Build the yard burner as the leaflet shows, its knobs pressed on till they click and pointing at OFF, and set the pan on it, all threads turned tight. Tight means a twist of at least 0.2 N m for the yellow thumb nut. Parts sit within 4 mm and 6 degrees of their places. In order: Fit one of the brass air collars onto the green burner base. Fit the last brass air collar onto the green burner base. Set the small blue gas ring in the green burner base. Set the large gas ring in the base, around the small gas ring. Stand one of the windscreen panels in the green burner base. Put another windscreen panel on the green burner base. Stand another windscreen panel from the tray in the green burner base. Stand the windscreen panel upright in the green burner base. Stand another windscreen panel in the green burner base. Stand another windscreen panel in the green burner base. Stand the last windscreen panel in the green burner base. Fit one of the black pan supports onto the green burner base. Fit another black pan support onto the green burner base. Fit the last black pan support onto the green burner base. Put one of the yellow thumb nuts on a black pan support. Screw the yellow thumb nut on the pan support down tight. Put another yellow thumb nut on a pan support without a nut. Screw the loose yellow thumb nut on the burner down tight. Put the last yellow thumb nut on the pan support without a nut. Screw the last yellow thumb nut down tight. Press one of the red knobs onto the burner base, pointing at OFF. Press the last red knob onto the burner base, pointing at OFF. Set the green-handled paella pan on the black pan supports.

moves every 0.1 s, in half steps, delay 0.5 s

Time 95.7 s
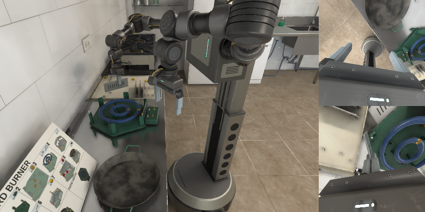C532 R427654564500600500548500412003e460561609 L507602411500600500438500578110e553517373

R498506499
hold
hold
R500500500
hold
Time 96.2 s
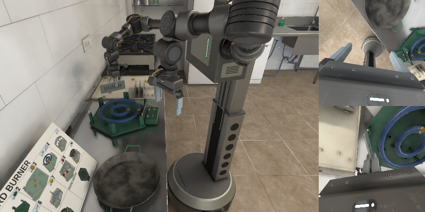C532 R422656560500600500544500410003e458561602 L507602411500600500438500578110e553517373

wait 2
R500502500
R498506499
R497508498
R497510498
R497510498
R496510499499502502500
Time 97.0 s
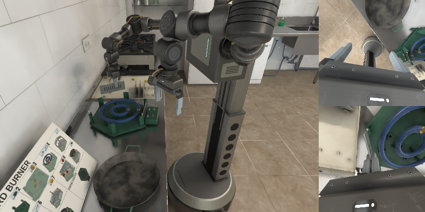C532 R422657560500600500544500410003e458562602 L507602411500600500438500578110e553517373

R496510499
R498510499
R501510498
R501512498
R500512500
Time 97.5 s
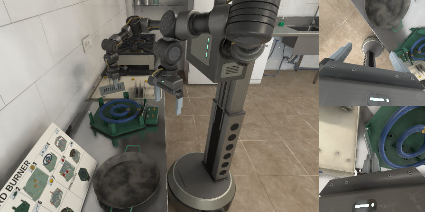C532 R421659560500600500544500410003e457563601 L507602411500600500438500578110e553517373

R500512500
R500510500
R500510500
R502508501
hold
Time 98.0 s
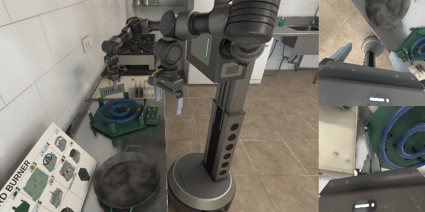C532 R421662560500600500543500410003e457565600 L507602411500600500438500578110e553517373

hold
hold
R500514500
R500532500
R500546500
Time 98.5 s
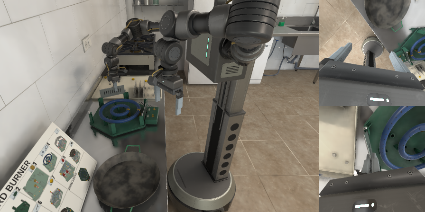C532 R421665560500600500543500410003e457567600 L507602411500600500438500578110e553517373

R498550499500500500500
R500550500
R500544500
R500534500
R500524500
R500512500
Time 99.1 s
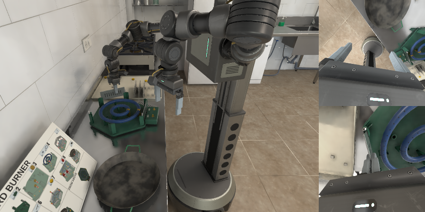C532 R421670560500600500543500410003e457571599 L507602411500600500438500578110e553517373

hold
hold
hold
R502500501501500498516
hold
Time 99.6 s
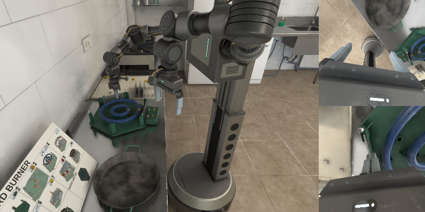C532 R421680560500600500543500410003e458577595 L507602411500600500438500578110e553517373

hold
hold
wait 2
R501488498
R501468498e498472509
R503442500499500502516e497456520
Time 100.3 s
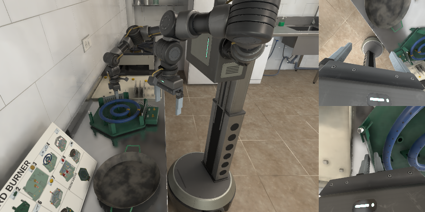C532 R421680560500600500543500410018e458578595 L507602411500600500438500578110e553517373

R510422500500498500500e499448527
R538424504500492500500e507448546
R575438505500482500500
R609462509500474500500
R627480509501470498500
R635500511501466498500e521500551
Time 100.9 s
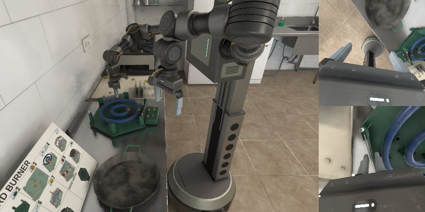C532 R421675560500600500543500410019e457573597 L507602411500600500438500578110e553517373

R635516511500462497500e518510539
R627538509500460497500e513526525
R608562507500458497500e510548507
R578576504500464500500e505554496
R546578503500472500500
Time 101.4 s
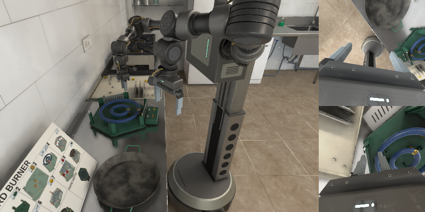C532 R440662561499600500556501417035e461565611 L507602411500600500438500578110e553518373

R522570501500482500500
R509556502
R503538500
R500526500
R500516500
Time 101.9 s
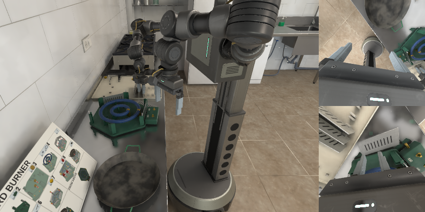C532 R467672563500600500580500440035e464572616 L508602411500600500438500578110e553517373

R502512501
R500508500
R498506499
hold
hold
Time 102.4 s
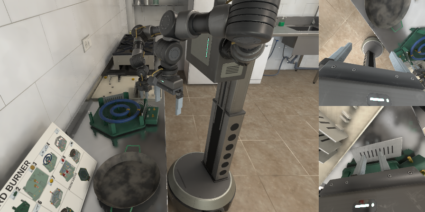C532 R470685564500600500584501446035e464581614 L507602411500600500438500578110e553517373

hold
R502500501
hold
hold
R498512499
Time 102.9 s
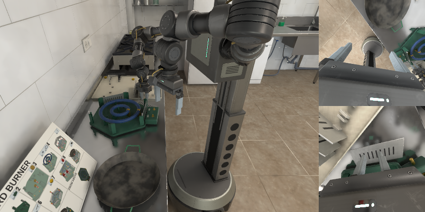C532 R470687564500600500584500446035e465582614 L507602411500600500438500578110e553517373

R498524499
R498530499
R500526500500498500500
R498516499
R500508500
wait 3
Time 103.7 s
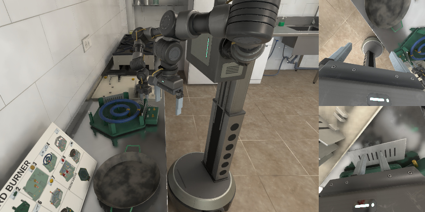C532 R470691564500600500584500446035e465585613 L507602411500600500438500578110e553517373

hold
R500504500
R500506500
R500508500
R500508500
R500508500
R500500500
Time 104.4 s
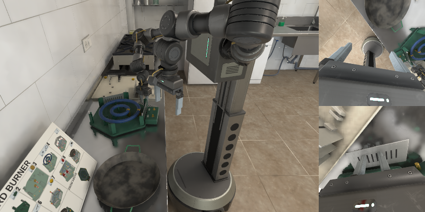C532 R470693563500600500585500447035e465586613 L507602411500600500438500578110e553517373

hold
hold
hold
hold
hold
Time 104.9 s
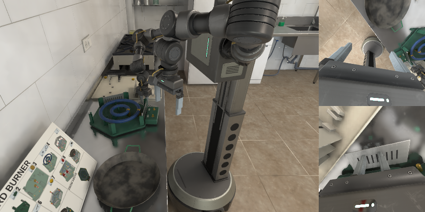C532 R470694563500600500585500447034e466587612 L508602411500600500438500578110e553517373

hold
R500502500
R501504498
R507504498
R512504494
R522504491
R529504489
R536504490
R539504492
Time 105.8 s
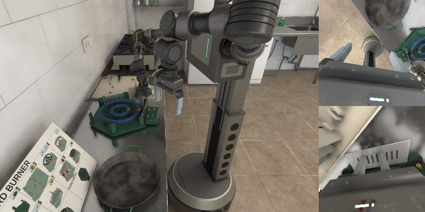C532 R470694563500600500585500447034e466587612 L507602411500600500438500578110e553517373

R542504495
R541504496
R541504496
R542504497
R542504497
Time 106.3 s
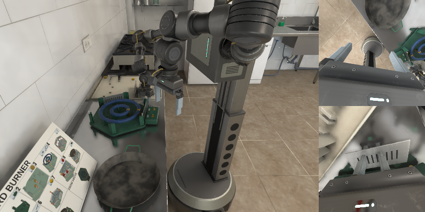C532 R474694561499600500585501447034e466589611 L507602411500600500438500578110e553517373

R543504500
R541504499
R541504499
R542504497
R541504499
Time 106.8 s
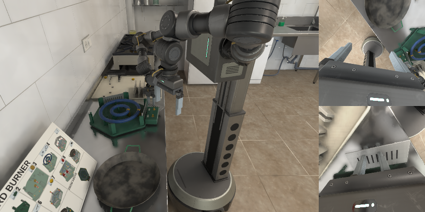C532 R484694560499600500585500447034e466592610 L507602411500600500438500578110e553517373

R540504498
R536504500
R531504499
R524504501
R516504499
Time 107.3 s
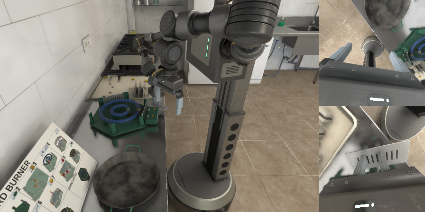C532 R493694560499600500585500447034e467595608 L507602411500600500438500578110e553517373

hold
hold
hold
R502498501
R502492501
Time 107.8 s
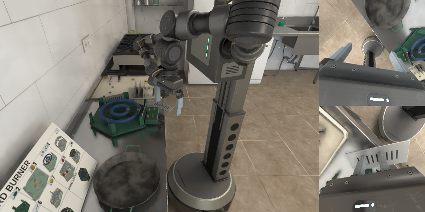C532 R501694559500600500585500447034e468599606 L507602411500600500438500578110e553517373

R503486500496504499500
R502480497490508497500
R502478497484512495500
R505478496478514496500
R511480499474518495500
R519484502469522494488
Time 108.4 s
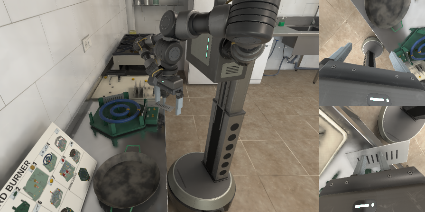C532 R501693559500600500585500447035e468599605 L507602411500600500438500578110e553517373

R523488503465526493500
R526492505463528492500
R526496505461528492500
R525500504456530491500
R524500506455532493500
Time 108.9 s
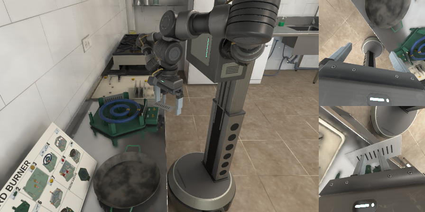C532 R503689559503599486579489439035e473596620 L507602411500600500438500578110e553517373

R524500506453532492500
R524498506453534492500
R524500506452534491500e550508523
R525500507452534491500e543520513
R522502507452534491500e540534503
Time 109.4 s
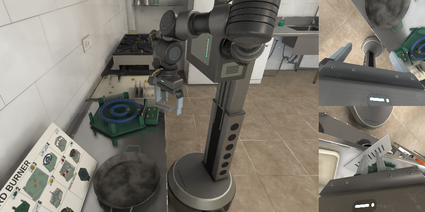C532 R509687559503590456562464430023e494594646 L507602411500600500438500578110e553517373

R522504507452536491500e542548497
R521506506453534492500
R518510506453534492500
R514512505456532491500
R509514505456532491500
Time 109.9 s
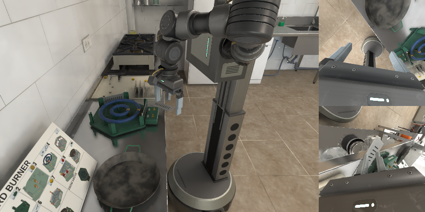C532 R514687561493567426538434436023e509595655 L507602411500600500438500578110e553517373

R503516502461530492500
R500518500462528493500
R498516499465526493500
R497516498468524493500
R494514498472522494500
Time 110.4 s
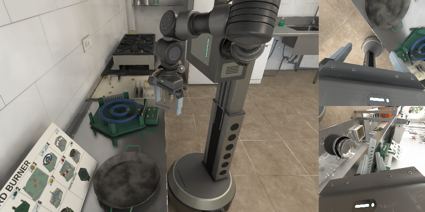C532 R518689563474536411517410459023e520609652 L507602411500600500438500578110e553517373

R492514497476520494500e570544458
R494512498481516495500e565534464
R497508500e544522479
R499504502496504499500
hold
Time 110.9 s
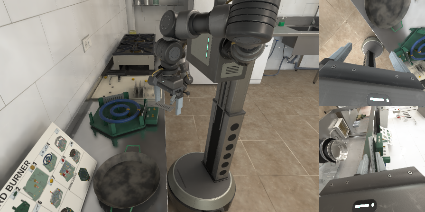C532 R519692563455510411504401487023e537626643 L507602411500600500438500578110e553517373

hold
hold
hold
R493500490
R487498480
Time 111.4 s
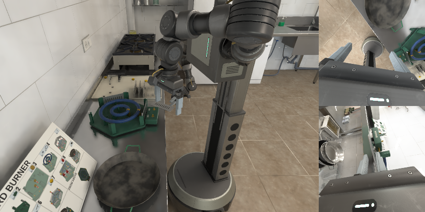C532 R518695563446500416500400500023e549633636 L508602411500600500438500578110e553517373

R482498474
R481500473
R481500473
R486500476
R491498485
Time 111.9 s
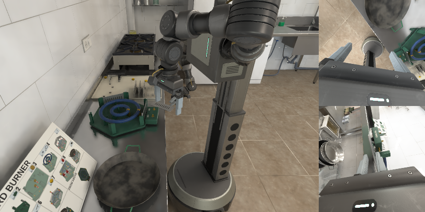C532 R517695562446500416500400500023e549633636 L508602411500600500438500578110e553517373

hold
R500500500
hold
hold
hold
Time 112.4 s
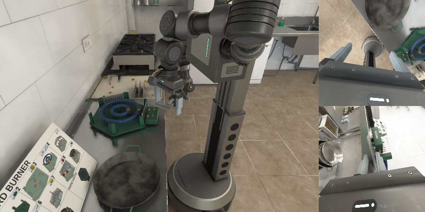C532 R513695556446500416500400500023e546634634 L507602411500600500438500578110e553517373

R498500496
R496500495
R495500494
R495500494
R496500492
R496500495
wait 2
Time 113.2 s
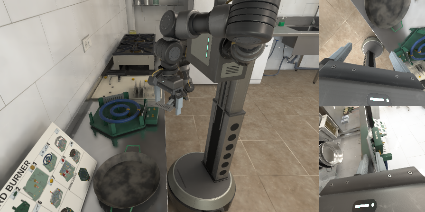C532 R512695555446500416500400500023e545635634 L507602411500600500438500578110e553517373

hold
R498498499
R498496499500502500478
R498496499
hold
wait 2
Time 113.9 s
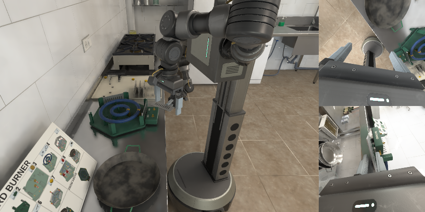C532 R512695553446500416500400500023e544635634 L507602411500600500438500578110e553517373

hold
R500492500
R500482500
R502468501
R502456501
R502444501
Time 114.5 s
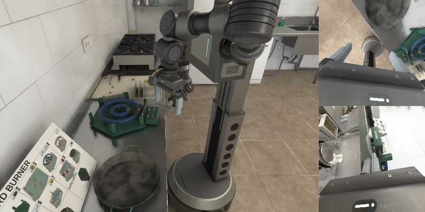C532 R511694553445500416500400500002e544635634 L507602411500600500438500578110e553517373

R500436503
R500428503e469458540
R498422503e465454539
R490420503503496502500
R484422501508492503500
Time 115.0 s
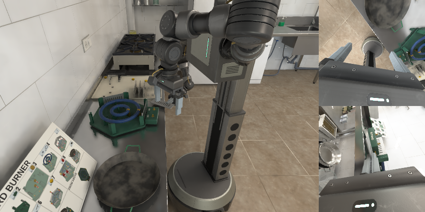C532 R511688553445500416500400500002e542631638 L507602411500600500438500578110e553517373

R474430498515488504500
R470438497521484506500
R464448498527480508500
R464454498531476506500
R461458498535474507500
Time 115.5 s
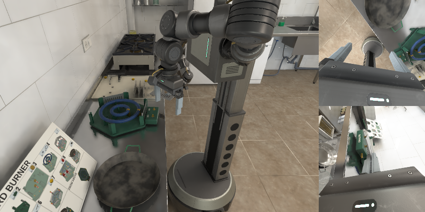C532 R510670554446501416500400498002e535620648 L507602411500600500438500578110e553517373

R460462497537472508500
R456468499539470508500
R452474501543468510500
R448480502545466510500
R446486504545466510500
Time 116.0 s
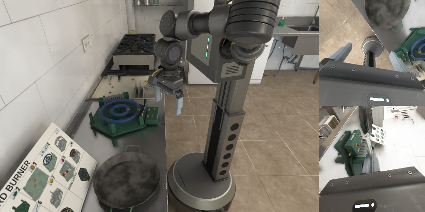C532 R502656553459518410506403478002e522601657 L507602411500600500438500578110e553517373

R445490506547466508500
R442496506548464509500
R441500508550464511500
R440502509550464511500
R440504509550456511500
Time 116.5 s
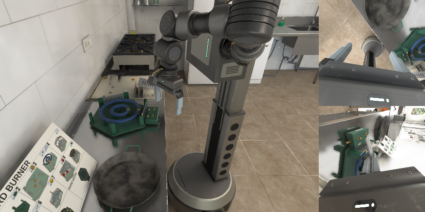C532 R491649553480546414523417450002e514580662 L507602411500600500438500578110e553517373

R441506510549444512500e391510421
R450506509546432513500e389500412
R458506508543424516500
R465506509541416519500e400476400
R468506508537412521500e409448402
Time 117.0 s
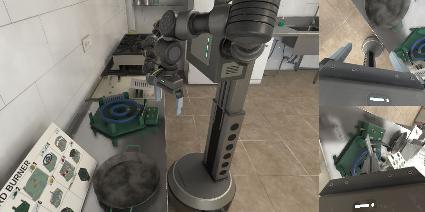C532 R477649554497576435548444432002e502577657 L507602411500600500438500578110e553517373

R468504508531408522500e419424405
R465504509527406524500e433418410
R463502509522408524500e450414424
R461500508516412522500e467436442
R462500506511416519500e479462461
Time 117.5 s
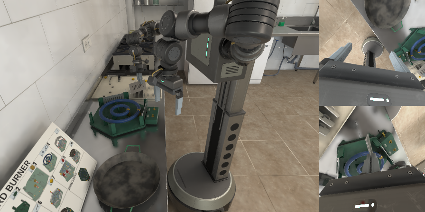C532 R465650557513595471588476460002e477577636 L507602411500600500438500578110e553517373

R468502503505422514500e490486477
R472504501502430507500
R477504500500440503500
R483508499500448500500
R486510499499456502500
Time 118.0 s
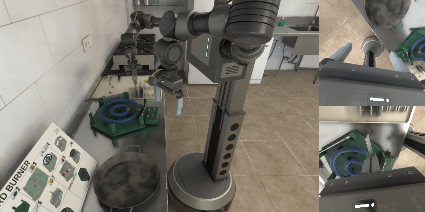C532 R456650559505600497595496531002e463559616 L507602411500600500438500578110e553517373

R491512498499468502500
R497510500500480500500
R502508501
hold
R500502500
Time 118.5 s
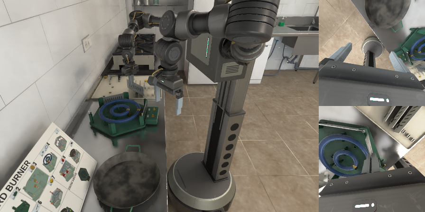C532 R450652559501600500566499575002e461557612 L507602411500600500438500578110e553517373

hold
hold
hold
hold
R500500500
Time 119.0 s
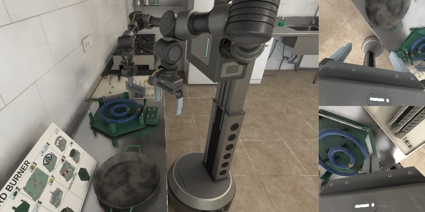C532 R449654559500600500556500583002e461558612 L507602411500600500438500578110e553517373

R501506498
R501510498
R501512498
R500510500498500499500
R502510501
R502510501
R503510500
R501510498
R500510500
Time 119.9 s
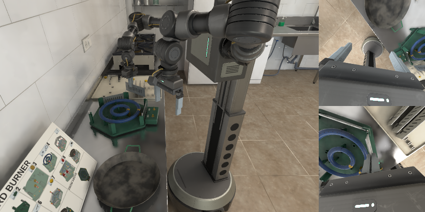C532 R449656559500600500556500583002e461559611 L507602411500600500438500578110e553517373

R500512500
R500512500
R500512500
R500510500
R500508500
